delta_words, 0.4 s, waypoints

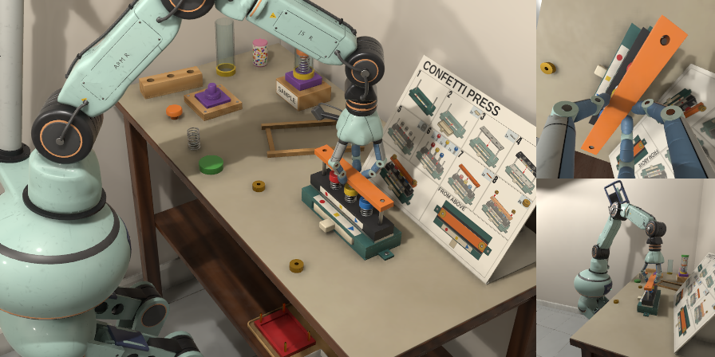R 179 990 1368, 0 100 -1, 84 0 54, 28, tips 0 -32 147, 11 11 144, -14 11 144. Camera 1895, 0 59 81, 100 0 0

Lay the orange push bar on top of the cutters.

R down 7 close 15t500512497i499491498m502496499
